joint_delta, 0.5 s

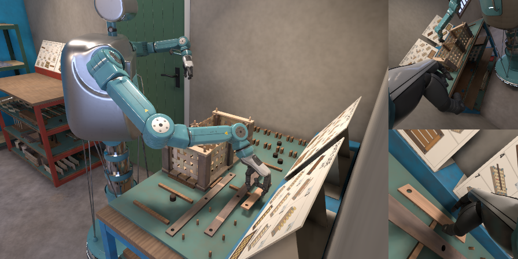R joints 45 39 -41 67 16 -71 62, 572 -452 65, -7 -8 -99, 72 -69 1, 25, tips 15 19 125, 15 74 125, 6 44 74. L joints 50 77 -39 104 113 -78 -55, 401 351 280, 0 0 -100, -24 97 0, 25, tips 17 -19 107, 17 -75 107, 6 -43 74. Torso joints 374. Base. Camera 239 -1161 655, 12 90 -43, 99 -13 2

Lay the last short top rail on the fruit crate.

R490478497448482551510499t500500500i500500500m500500501 L500500500500500500500499t500500500i500500500m500500499
